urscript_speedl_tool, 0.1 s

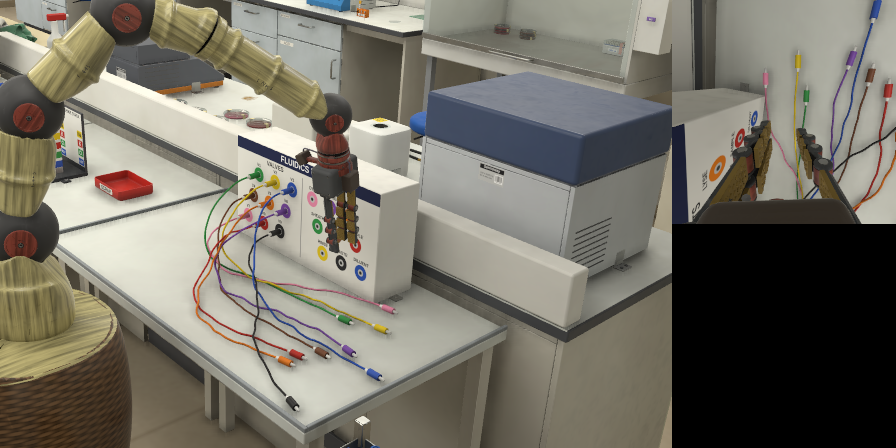R 41 711 1586, 11 98 16, -58 20 -79, 34. Base. Camera 889, 2 39 92, 100 -4 0

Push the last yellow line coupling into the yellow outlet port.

speedl(in_tool([0.186, -0.020, 0.181, 0.03, 0.03, 0.16]), a=5)
rq_move(189)
set_base([0.000, 0.000, 0.00])
